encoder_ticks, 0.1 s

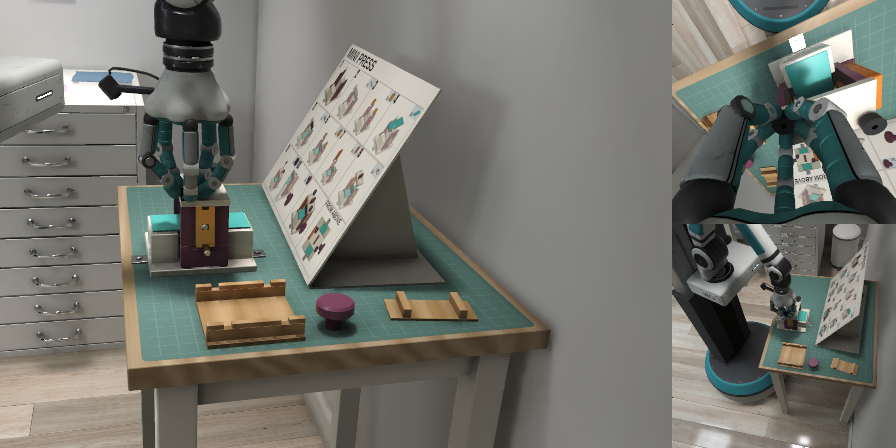R joints -1 7 140 0 34 -32, 398 9 120, 0 0 -100, 84 55 0, 19, tips 0 -17 145, 15 -6 145, 10 13 146, -8 16 146, -17 -4 146. Torso joints 654. Base. Camera 593 -854 411, -1 94 -35, 100 3 7
2034,2123,3637,2048,2430,1684,19,0,-17,145,15,-6,145,10,13,146,-8,16,146,-17,-4,146,654,0,0,2048

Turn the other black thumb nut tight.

2039,2123,3637,2056,2431,1968,4,0,-4,138,-3,1,134,-3,-3,134,1,-4,133,4,0,133,654,0,0,2048
